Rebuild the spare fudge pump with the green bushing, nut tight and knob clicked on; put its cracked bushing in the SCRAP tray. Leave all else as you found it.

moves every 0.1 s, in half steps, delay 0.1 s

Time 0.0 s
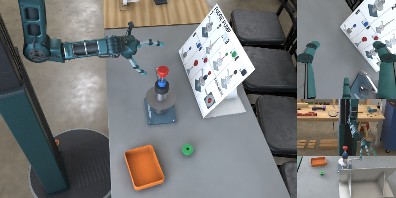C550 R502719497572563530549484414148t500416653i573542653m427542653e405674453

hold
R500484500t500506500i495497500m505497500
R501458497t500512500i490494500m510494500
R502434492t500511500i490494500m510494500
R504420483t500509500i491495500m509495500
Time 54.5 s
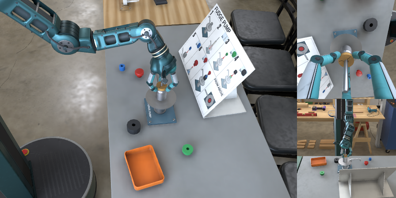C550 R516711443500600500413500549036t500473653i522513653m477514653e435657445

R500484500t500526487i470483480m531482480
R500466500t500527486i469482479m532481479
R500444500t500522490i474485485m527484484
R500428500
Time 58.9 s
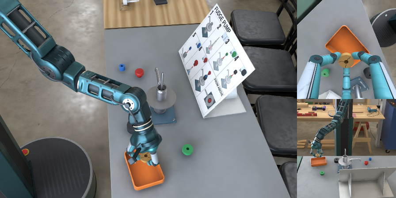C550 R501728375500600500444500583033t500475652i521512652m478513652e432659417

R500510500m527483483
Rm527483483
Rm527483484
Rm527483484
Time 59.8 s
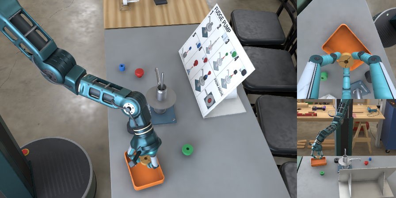C550 R501735377500600500444500583033t500475652i521512652m478513652e433662417

R502554503t500526487i470482480m531480479
R502544503t500529485i466480476m534479475
R501532502t500530483i464479473m536477472
Rm536477473
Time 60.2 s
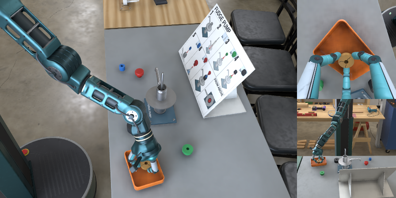C550 R502744377500600500444500583033t500475652i521512651m478513652e437658416

R500504500i465480475m536478474
Rt500527486i468481478m532480477
Rt500525487i470482480m531480479
Rt500518492i479487488m522486488
Rt500504498i494497498m506496498
Rt500499500i501500500m499500500
Rt500499500
R498504501500502500500t500499500i501501500m499501500
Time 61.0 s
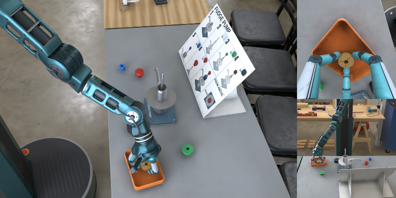C550 R502745377501600500444500583037t500473652i523513652m476514652e439656415

R498502501500500500500t500498500i501501500m499501500
R500494500t500495500i506503500m496503500
R499470498t500494500m495503500
R499444498t500496500i505503500m496502500
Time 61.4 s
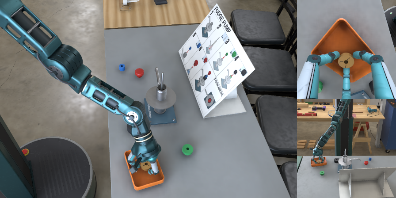C550 R502745377500600500444500583044t500469652i526515652m474515652e438657415

R498432501498500497500
R499430503494498487500
R497442502486498471500
R495452503478498459500
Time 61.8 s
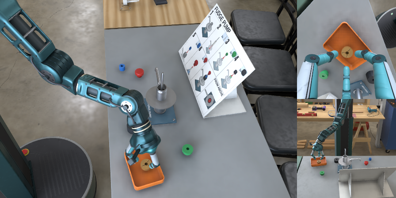C550 R502731377507600496444507583051t500466652i529517652m471517652e429665419

R493458504474498452500
R495460503475498454500
R497468502481498463500
R500478500487498473500
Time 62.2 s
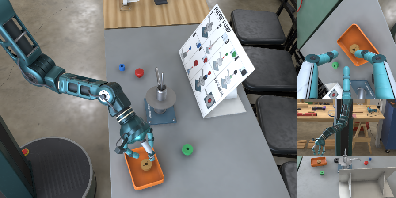C550 R501722377538590480450538578051t500466652i529517652m471517652e412677427

R502490499493498485500
hold
hold
hold
B502500500
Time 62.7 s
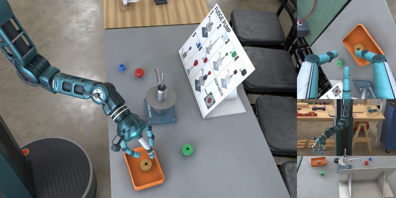C550 R502719377546586477453546576051t500466652i529517652m471517652e406679430

B510500500
B524500500
B540500500
B552500500
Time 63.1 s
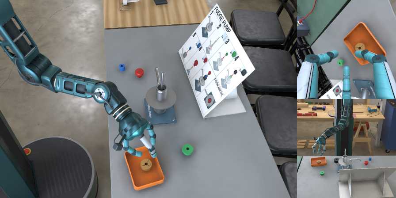C550 R505719378546586477453546576051t500466652i529517652m471517652e410679431

B559500501
B560500501
B558500501
B550500500
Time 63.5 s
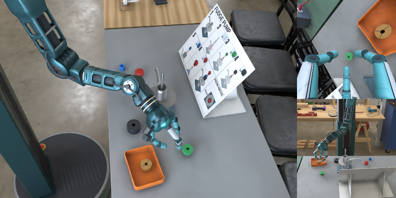C550 R528720388546586477453546575051t500466652i529517652m471517652e432679440

B539500500
B525500500
hold
hold
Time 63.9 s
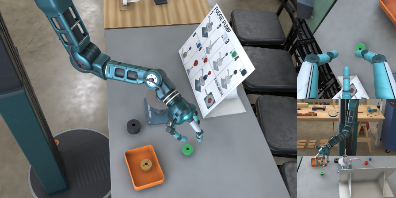C550 R545720395545586476453546575051t500466652i529517652m471517652e448679446

hold
hold
hold
hold
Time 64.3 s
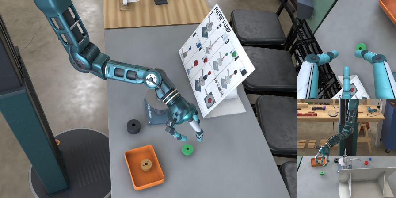C550 R543719394546586477453546576051t500466652i529517652m471517652e448679446

R503508501505500511500
R499514498512500523500
R498520497518502536500
R499526498522502545500
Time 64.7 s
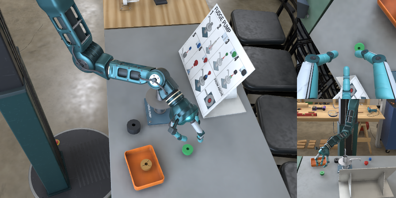C550 R543721394539590480450539577051t500466652i529517652m471517652e451677445

R503530498524500549500
R503530498523500547500
R500532500517502534500
R498530501509502518500
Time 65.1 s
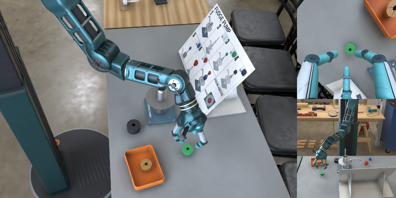C550 R542729394504600497442505582051t500466652i529517652m471517652e471665436

R496522500
R497508499
R500502500
hold
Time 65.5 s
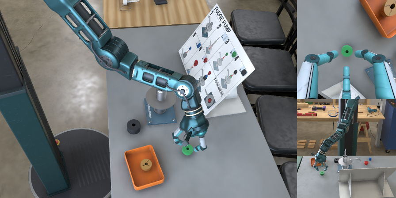C550 R542732394500600500443500582051t500466652i529517652m471517652e472664435

hold
hold
R498518501t500497500i503502500m497502500
R497536502
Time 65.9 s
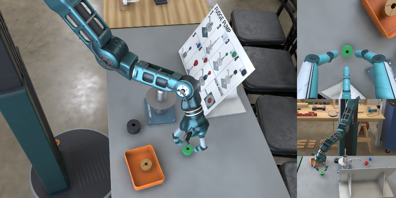C550 R542733394500600500443500582051t500466652i529517652m471517652e472664435

R498546504
R501546502
R500544500
R500534500
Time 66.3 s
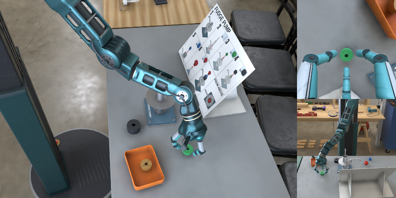C550 R541741395500600500443500582057t500463652i532519652m468518652e474662434

R500520500
hold
hold
R498500501
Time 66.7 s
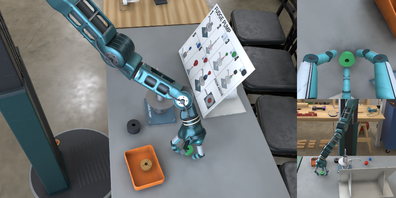C550 R542746394500600500443500582057t500463652i532519652m468519652e477659433

hold
hold
Rt500501500i498499500m502499500
Rt500507500i493496500m507496500
Rt500511500i490494500m510494500
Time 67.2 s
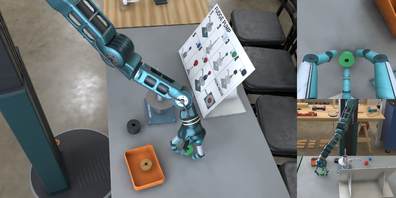C550 R542746395500600500443500582056t500464652i531518652m469518652e477659433

Rt500511500i490494500m510494500
Rt500502500i497498499m503498499
Rt500511496i484491493m515492493
Rt500523488i470483481m528484482
